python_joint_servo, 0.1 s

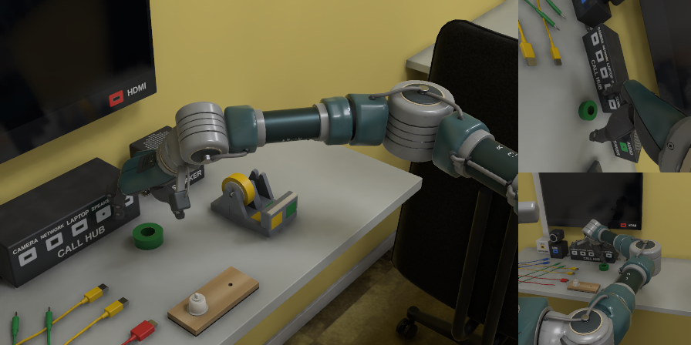R joints 95 27 -93 69 -118 63 -160, 746 -122 73, 14 -35 -93, 93 38 0, 84, tips 15 0 125, 23 98 126, 7 99 126, -10 40 66, -21 39 59. Torso joints 587. Base. Camera 123 648 773, 40 -74 -54, -88 -48 0
arm.servo_j([1.660, 0.470, -1.624, 1.196, -2.066, 1.100, -2.797])
arm.gripper.move(0.084)
arm.move_thumb(0.015, 0.000, 0.125)
arm.move_index(0.023, 0.098, 0.126)
arm.move_middle(0.007, 0.099, 0.126)
arm.move_ring(-0.010, 0.040, 0.066)
arm.move_little(-0.021, 0.039, 0.059)
torso.move(0.587)
base.move(0.000, 0.000, 0.000)

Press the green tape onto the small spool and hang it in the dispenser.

arm.servo_j([1.622, 0.454, -1.634, 1.148, -2.082, 1.052, -2.806])
arm.gripper.move(0.072)
arm.move_thumb(0.015, 0.002, 0.125)
arm.move_index(0.023, 0.088, 0.126)
arm.move_middle(0.007, 0.089, 0.125)
arm.move_ring(-0.010, 0.041, 0.066)
